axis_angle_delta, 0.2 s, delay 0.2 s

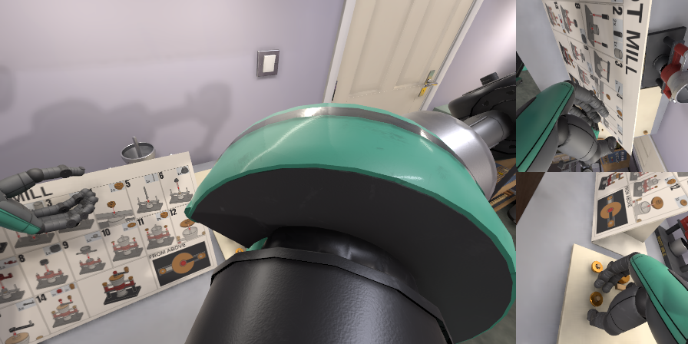R 131 -447 24, 1 1 -100, 92 40 1, 32, tips 15 23 125, 23 70 126, 7 71 126, -10 40 66, -21 39 59. L 419 -286 283, -27 -95 -17, 1 -18 98, 30, tips 15 -24 124, 21 -69 126, 4 -69 125, -12 -70 122, -28 -72 109. Base. Head -73 38. Camera 44 -83 565, 20 -76 -62, -96 -29 4

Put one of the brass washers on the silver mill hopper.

right position: 0.0 0.0 0.0; rotation: 0.17 -0.98 -0.07 0.1; gripper: 2.0; thumb: 0.0 0.6 0.0; index: 0.0 -0.7 0.0; middle: 0.0 -0.6 0.0; little: 0.0 0.0 -0.1
left position: 0.0 0.0 0.0; gripper: 3.0; thumb: 0.0 0.0 0.0; index: 0.0 0.1 0.0; middle: 0.0 0.0 0.0; little: 0.0 0.0 0.0
base: 0.0 0.0 0.0
